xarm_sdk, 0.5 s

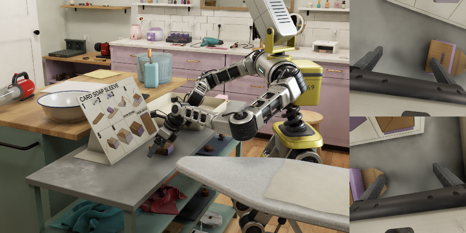R 478 -79 30, 45 -22 -86, -40 -92 3, 110. L 558 154 50, 47 -19 -86, -39 -92 -2, 110. Base. Camera 537 1694 702, -3 -95 -32, -100 3 0
right.set_servo_cartesian([478.3, -79.2, 30.4, 178.2, -30.2, -22.7])
right.set_gripper_position(850)
left.set_servo_cartesian([558.0, 154.2, 49.6, -179.0, -30.5, -23.7])
left.set_gripper_position(848)
base.move(0.0, 0.0, 0.0)

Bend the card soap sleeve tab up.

right.set_servo_cartesian([479.5, -76.6, 20.6, 178.3, -30.2, -22.7])
left.set_servo_cartesian([557.8, 154.5, 45.8, -178.3, -30.1, -24.0])
left.set_gripper_position(850)
